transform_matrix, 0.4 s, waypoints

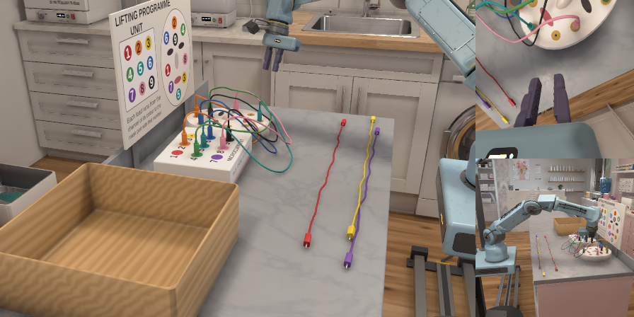R 665 -208 169, 14 36 -92, 94 -34 1, 20. Base. Camera 341 1142 554, 26 -86 -44, -96 -29 0
matrix: 0.310 0.940 0.140 0.665 0.870 -0.340 0.357 -0.208 0.383 0.011 -0.924 0.169; gripper: 0.020
base: 0.000 0.000 0.000

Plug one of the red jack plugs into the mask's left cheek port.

matrix: 0.205 0.979 -0.008 0.554 0.978 -0.205 -0.047 -0.221 -0.047 0.001 -0.999 0.179
